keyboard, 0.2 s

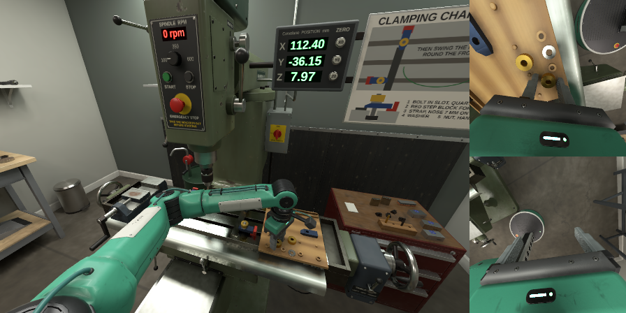R 538 171 -30, 0 100 0, 85 0 -53, 110. L 150 527 436, 0 100 1, -73 1 -69, 39. Base. Head 32 24. Camera 551, 0 41 91, 100 0 0

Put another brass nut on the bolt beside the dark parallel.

L> x39
